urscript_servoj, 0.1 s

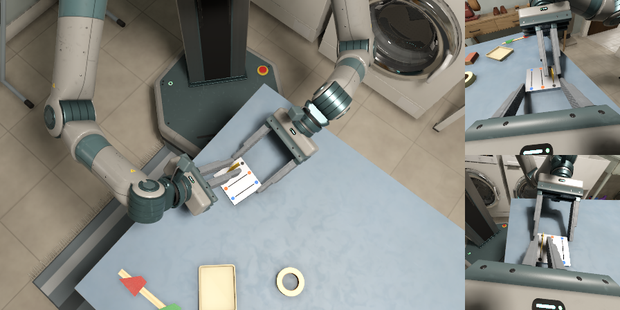R joints 39 25 -36 96 -85 94 -65, 502 -41 35, -34 72 -60, 90 43 0, 20. L joints 15 20 -26 124 -128 73 -19, 514 4 21, 36 -75 -56, -90 -43 0, 91. Torso joints 652. Camera 780 -98 948, -32 7 -94, 17 99 1
servoj([0.6745, 0.4450, -0.6302, 1.6692, -1.4801, 1.6383, -1.1271]) # right
rq_move(216) # right
servoj([0.2662, 0.3577, -0.4528, 2.1621, -2.2401, 1.2730, -0.3392]) # left
rq_move(73) # left
set_torso([0.652])

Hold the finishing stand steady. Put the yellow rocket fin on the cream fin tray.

servoj([0.2648, 0.3574, -0.4531, 2.1631, -2.2424, 1.2720, -0.3391]) # left
rq_move(92) # left
